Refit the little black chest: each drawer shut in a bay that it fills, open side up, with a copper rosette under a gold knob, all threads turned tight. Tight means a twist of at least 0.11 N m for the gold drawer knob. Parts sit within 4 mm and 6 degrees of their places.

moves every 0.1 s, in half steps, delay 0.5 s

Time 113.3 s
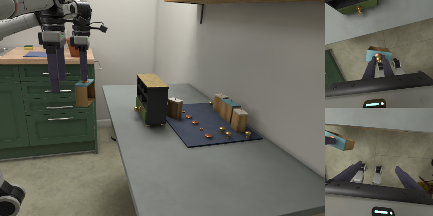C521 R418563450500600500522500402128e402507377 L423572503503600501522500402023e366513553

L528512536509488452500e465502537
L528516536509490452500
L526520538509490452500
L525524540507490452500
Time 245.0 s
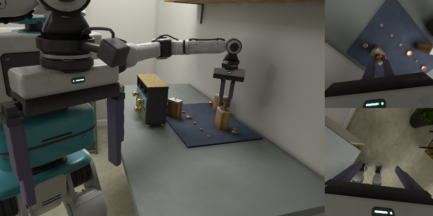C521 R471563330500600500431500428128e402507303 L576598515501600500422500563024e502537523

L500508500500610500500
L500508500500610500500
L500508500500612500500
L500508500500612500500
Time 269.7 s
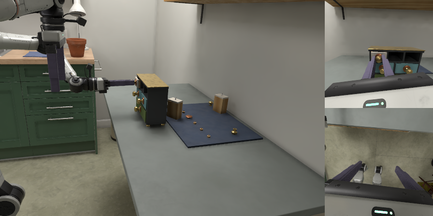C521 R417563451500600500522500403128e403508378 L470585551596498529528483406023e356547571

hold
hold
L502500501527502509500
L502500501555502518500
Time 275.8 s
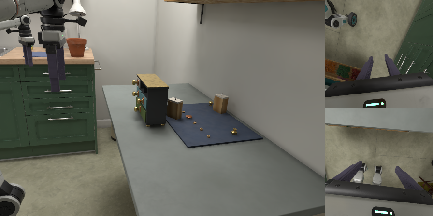C521 R417563451500600500522500403128e403508378 L297592637500600500429500571045e259539574

L506500500 B528499465
B536498456
B543498448
R503502497 L504498499 B548498441
B553497435
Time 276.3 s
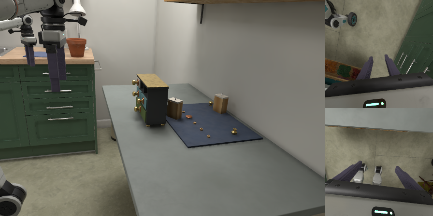C521 R420563448500600500519500402128e404508375 L305592638500600500431500573045e269539577

B557496430
R501500498 B560496426
B562496424
L500500500 B563495423
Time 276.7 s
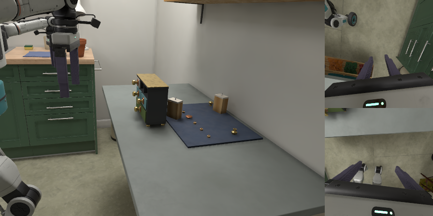C521 R436563435500600500505500400128e409508364 L350592639500600500443500582045e308539584

B562495423
B561495424
R498500499 B559496427
B555497431
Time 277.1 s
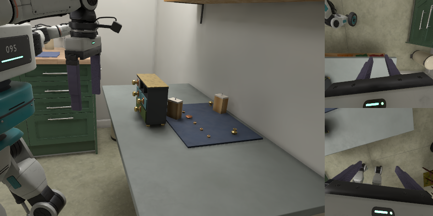C521 R455563409500600500483500401128e414508346 L417591628500600500462500593045e365539584

B551497437
B546497444
B539498451
L497500501 B532499460
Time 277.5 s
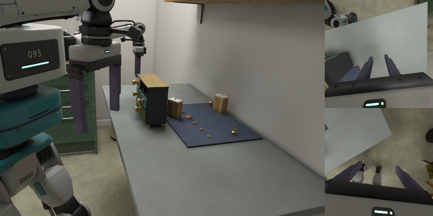C521 R469563378500600500460500408128e413508326 L484592600500600500485500599045e422539569

R499498504 B525500469
L497500503 B517500479
B509500489
R499498502 L497498503
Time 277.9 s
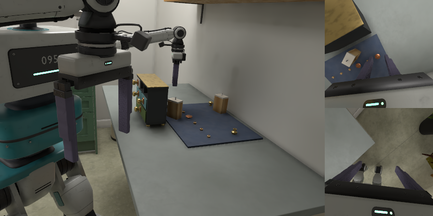C521 R475563352500600500443500418128e410508312 L531592567499600500504500600045e462539549

L497500503
hold
hold
hold
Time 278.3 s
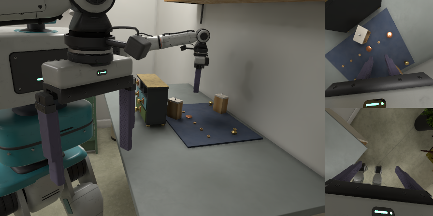C521 R475563340500600500436500423128e409508307 L550592549499600500513500599045e477539540

L491492489
L480488477e477490505
L467498458e462486509
L461520445500498500500e451494509
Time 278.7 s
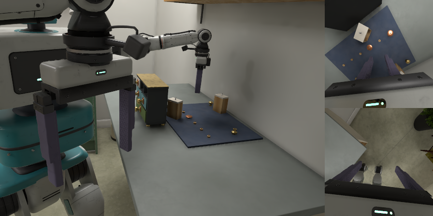C521 R475563340500600500436500423128e409508308 L549592550500600500513500599045e476539540

L469558459e464510507
L485590481
L496598492
L499588497
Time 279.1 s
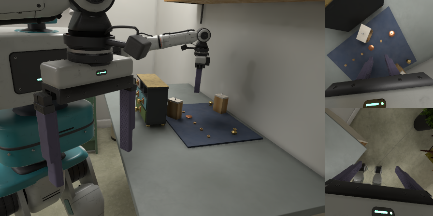C521 R476563340500600500437500423128e409508307 L547590546500600500513500599045e471537541

L500562500
L499536502
L500518500
L500508500
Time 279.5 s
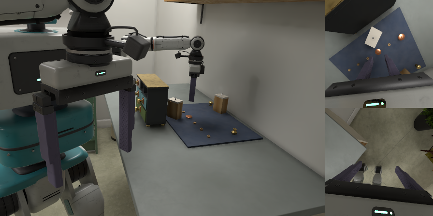C521 R475563340500600500436500423128e409508307 L541605538500600501512499599045e466539542

hold
L500502500
hold
hold
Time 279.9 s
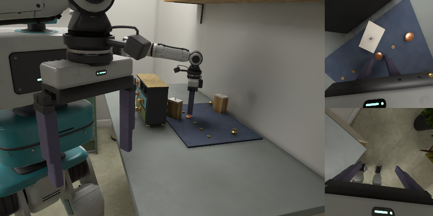C521 R475563340500600500436500423128e409508307 L541617538500600500512500599045e467541542

hold
L500508500
L498518499
L498520499
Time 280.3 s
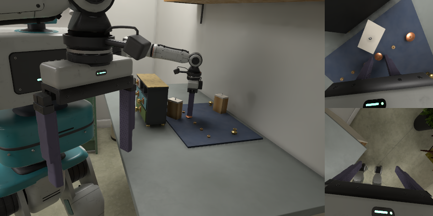C521 R475563340500600500436500423128e409508307 L541618538500600500512500599045e467541542

L498518499
hold
hold
L501500498498500499500
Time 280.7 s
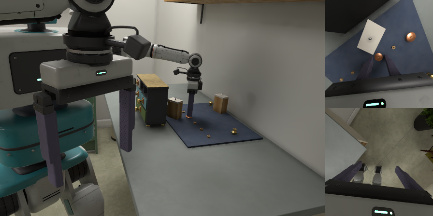C521 R475563340500600500436500423128e409508307 L541620538500600500512500599045e467541542

hold
hold
L499500502500500500477
Le500506500
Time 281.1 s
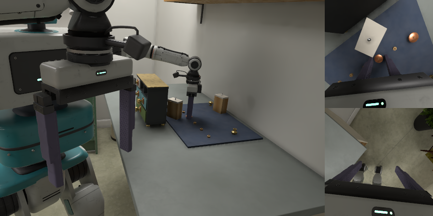C521 R475563340500600500436500423128e409508307 L541622538500600500512500599045e467541542

L500500500
hold
hold
hold
L500496500
